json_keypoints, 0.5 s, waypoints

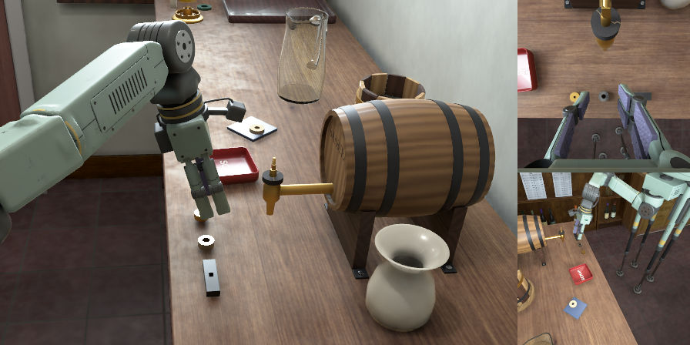R 697 -121 98, 27 -8 -96, -29 -96 0, 47. Camera 387 -866 637, 39 76 -52, 90 -43 6
{"arm": {"points": [664.4, -110.7, 212.8, 706.7, -88.3, 97.8, 687.5, -152.7, 97.8]}}

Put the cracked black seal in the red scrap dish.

{"arm": {"points": [717.7, -128.0, 263.7, 764.8, -107.4, 150.2, 745.5, -171.8, 150.4]}}
